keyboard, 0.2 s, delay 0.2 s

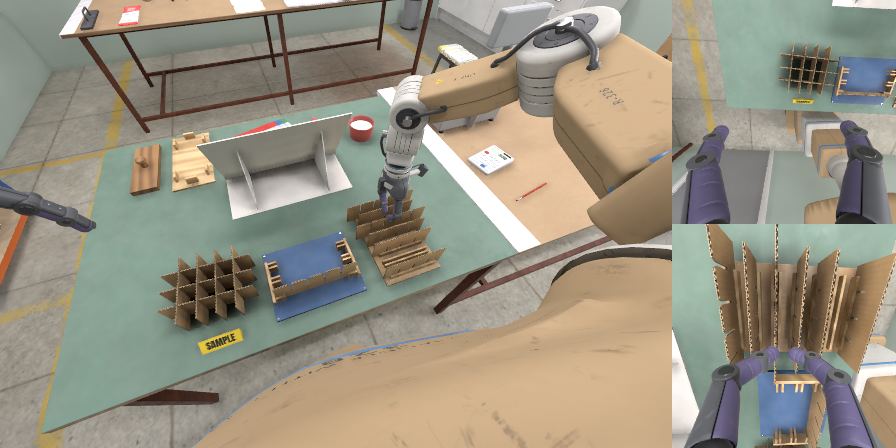R 141 557 426, 1 100 -5, 34 -5 -94, 10, tips 0 -14 146, 0 13 147. L -386 263 152, 0 100 0, 91 0 42, 126, tips 0 75 146, 0 -74 147. Base. Head -25 55. Camera 678, 0 82 57, 100 0 0

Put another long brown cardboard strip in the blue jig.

R> d3 f9 w2
